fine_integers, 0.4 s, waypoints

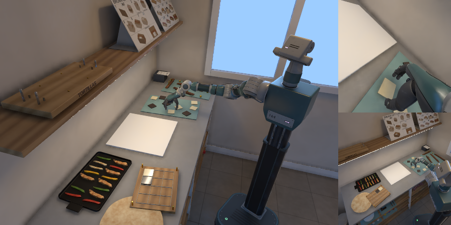R 59 -765 45, 1 0 -100, 60 -80 0, 63, tips 15 8 124, 24 85 126, 6 86 125, -10 40 66, -22 39 60. Base. Camera 1265 270 1009, -64 -56 -53, -67 74 3
5896,-76461,4531,29812,9870,112,6255,1521,794,12425,2368,8546,12565,603,8552,12509,-970,3994,6610,-2153,3873,5974,0,0,0

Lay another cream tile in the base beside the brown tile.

6077,-76372,4125,29816,9859,92,6257,1521,855,12450,2364,8551,12567,589,8543,12502,-975,3999,6559,-2102,3953,5900,3,0,-3
